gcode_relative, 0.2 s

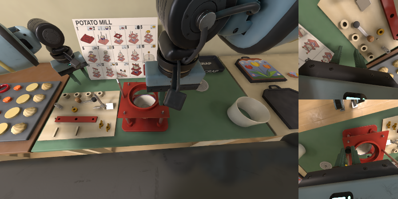R 350 -64 207, 1 -1 -100, 0 100 -1, 18. L 566 297 95, 0 -1 -100, -58 81 -1, 36. Base. Head -4 56. Camera 193 -4 452, 55 -4 -83, -7 -100 0

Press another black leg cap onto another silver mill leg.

T1 G91 G1 X-2.7 Y1.1 Z-24.9 A0.0 B0.0 C0.0 S0.0
